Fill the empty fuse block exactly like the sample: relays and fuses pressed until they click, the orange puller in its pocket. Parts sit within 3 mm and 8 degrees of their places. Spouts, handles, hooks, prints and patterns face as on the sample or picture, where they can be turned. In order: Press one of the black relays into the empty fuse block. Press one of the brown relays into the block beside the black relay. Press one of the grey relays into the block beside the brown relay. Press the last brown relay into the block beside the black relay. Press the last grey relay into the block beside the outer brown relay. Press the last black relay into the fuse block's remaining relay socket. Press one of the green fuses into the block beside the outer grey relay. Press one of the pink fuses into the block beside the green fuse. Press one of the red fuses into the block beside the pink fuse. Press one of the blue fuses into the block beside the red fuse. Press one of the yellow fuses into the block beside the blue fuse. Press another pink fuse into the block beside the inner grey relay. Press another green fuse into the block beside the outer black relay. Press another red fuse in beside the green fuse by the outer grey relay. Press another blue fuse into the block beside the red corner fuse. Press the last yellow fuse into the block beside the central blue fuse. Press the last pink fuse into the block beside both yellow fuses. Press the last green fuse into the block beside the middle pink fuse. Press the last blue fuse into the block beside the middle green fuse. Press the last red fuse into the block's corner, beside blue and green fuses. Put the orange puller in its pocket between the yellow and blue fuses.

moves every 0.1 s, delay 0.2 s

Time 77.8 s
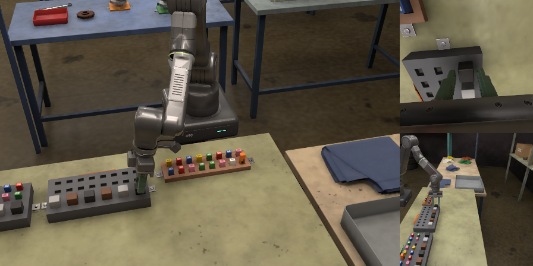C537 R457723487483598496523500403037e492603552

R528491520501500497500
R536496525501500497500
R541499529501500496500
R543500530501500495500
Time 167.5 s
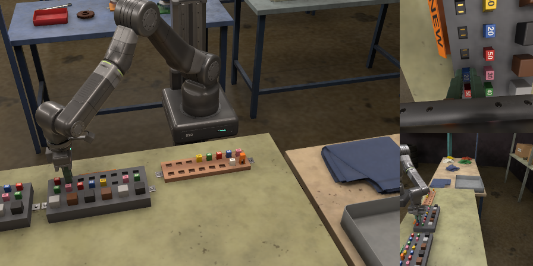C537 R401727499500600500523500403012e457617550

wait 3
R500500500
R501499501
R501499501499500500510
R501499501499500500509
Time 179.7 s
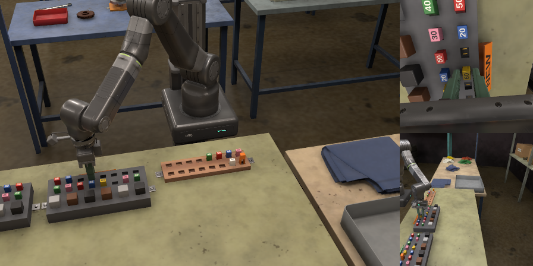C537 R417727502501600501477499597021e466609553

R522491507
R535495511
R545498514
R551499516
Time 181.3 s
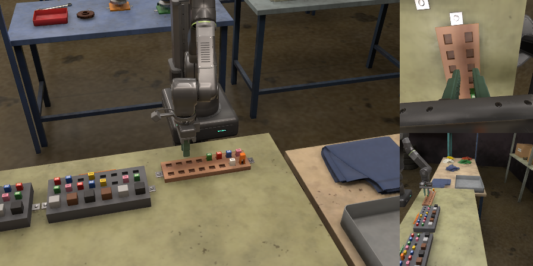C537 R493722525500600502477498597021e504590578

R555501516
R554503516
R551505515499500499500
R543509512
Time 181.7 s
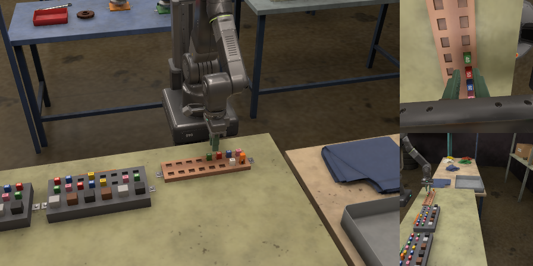C537 R516722532500600502477498597021e512588584

R533511509
R521509505
R510504503
R503501501
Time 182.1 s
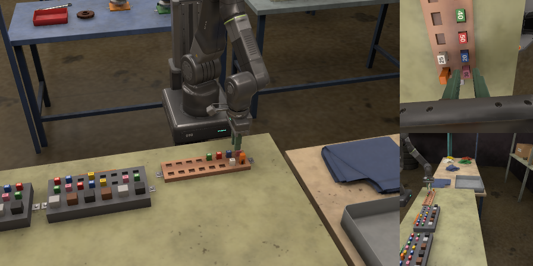C537 R533726537500600501477499597021e520589585

R500500500500500500500
R500500500
hold
hold
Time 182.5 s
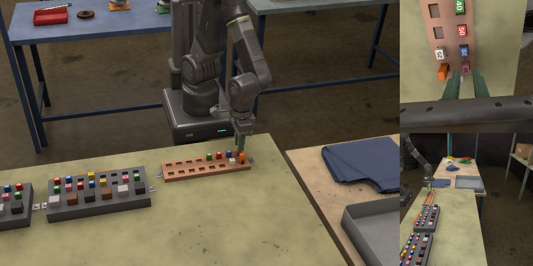C537 R534727538500600501478499597021e522589584

R499501500
R499503500
R499506500
R499509500
R499510500
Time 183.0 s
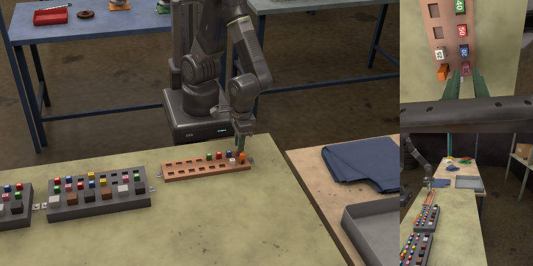C537 R534727538500600501477499597021e522590584

R500509501500500500479
R500507501
hold
R499501500
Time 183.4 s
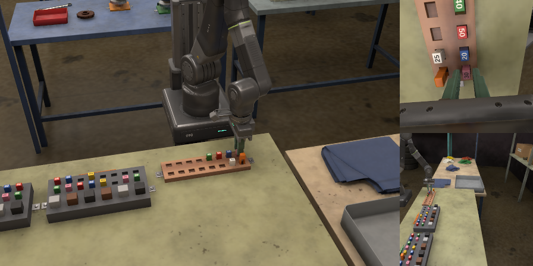C537 R534731538500600501478499597021e525591580

hold
hold
hold
hold
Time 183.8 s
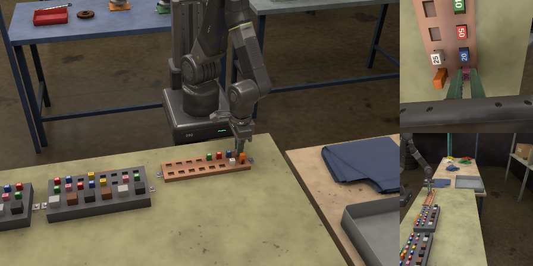C537 R534732538500600501477499597012e525592579

R500498500
R500494500
R499485501
R498478501
R492476499
R485478496
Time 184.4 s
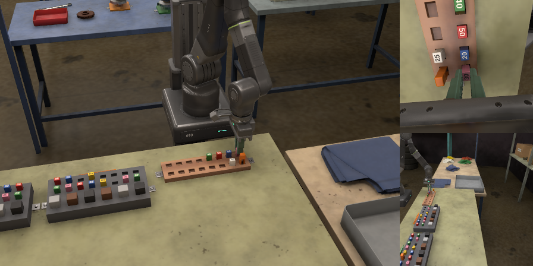C537 R534729537500600501477499597012e523590582

R473485492
R463493489
R454498486
R450499485
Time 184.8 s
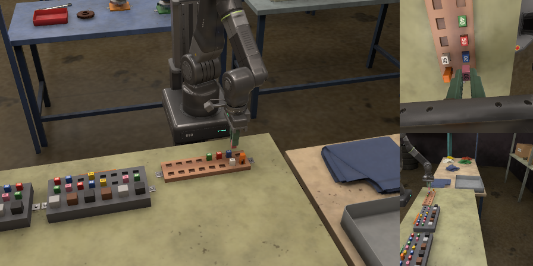C537 R528721536501600501477499597012e516587589

R448500485
R448501485
R448500485
R448500485
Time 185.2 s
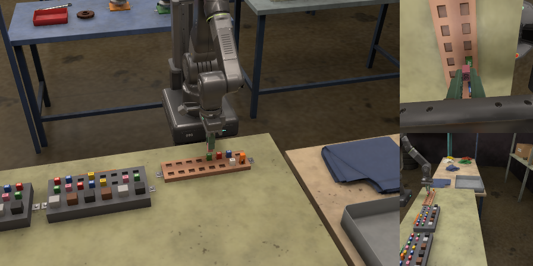C537 R504720529501600501478499597012e507588583

R448500485
R448500485
R448500485
R448500484
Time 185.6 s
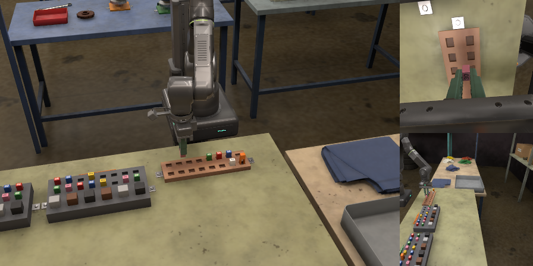C537 R485720523501600501478499597012e501590578

R448501485
R449500485
R449500485
R449500485
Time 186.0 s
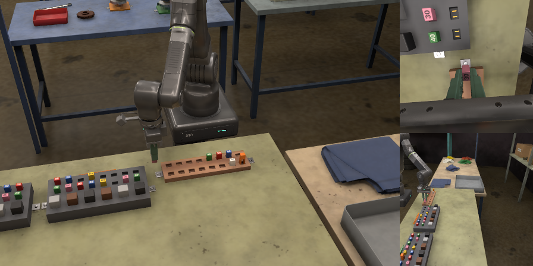C537 R462720516501600501477499597012e492593570

R450502485
R453503486
R460505489
R469507492
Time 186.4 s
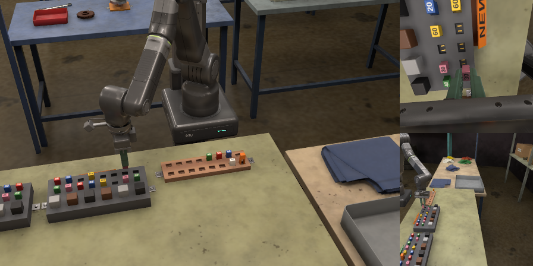C537 R440721509501600501477499597012e480599563

R482506495
R492503498
hold
R500499501
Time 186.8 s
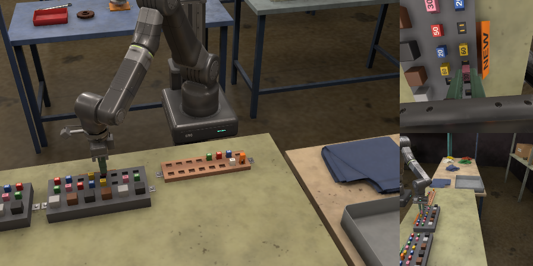C537 R426724505500600501477499597012e472605557

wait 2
R501500501
R501502500
R501505500
R501508501
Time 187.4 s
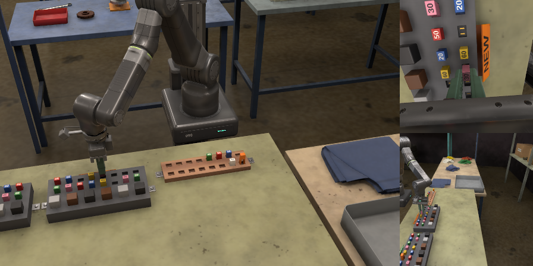C537 R425724504500600501478499597012e472605557

R501510502
R500512501
R500514501
R500517501
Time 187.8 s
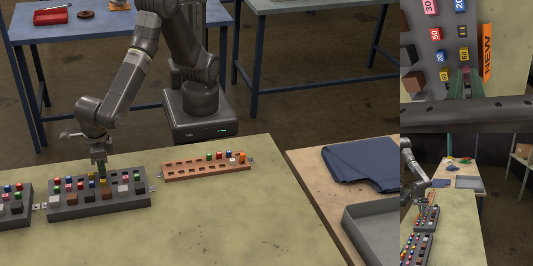C537 R426726504500600501477499597012e471606556

R501515501
R501516501
hold
hold
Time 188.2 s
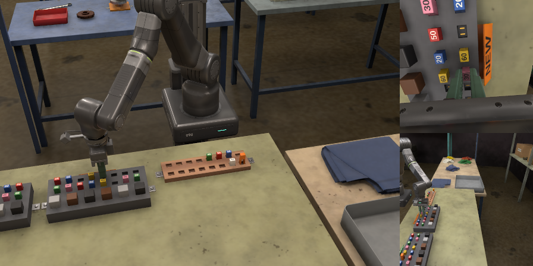C537 R426728504500600501477499597012e471607555

R500511501
R500506501
R500503501
R500501501500500500510
R500501501500500500509
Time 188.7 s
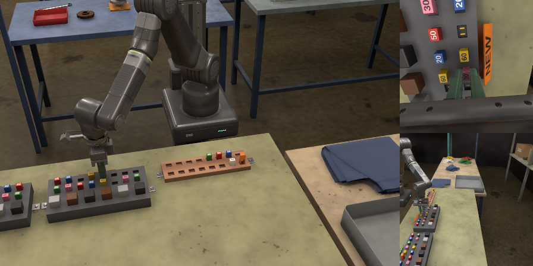C537 R426728504500600501477499597012e471606555

hold
R501500501
R502498501
R502496501
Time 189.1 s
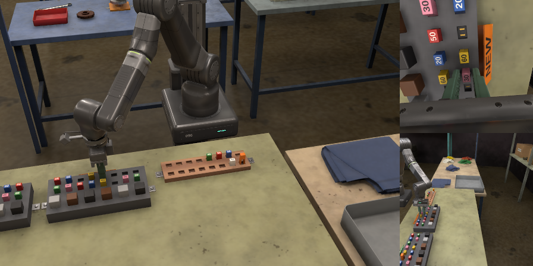C537 R425728504500600501477499597021e471607555

R501494501
R503488502
R507483503
R516483506
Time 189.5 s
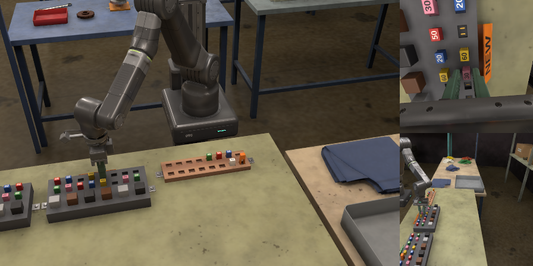C537 R426726504500600501477499597021e471606555

R527487510
R539493514
R548498516
R553499518
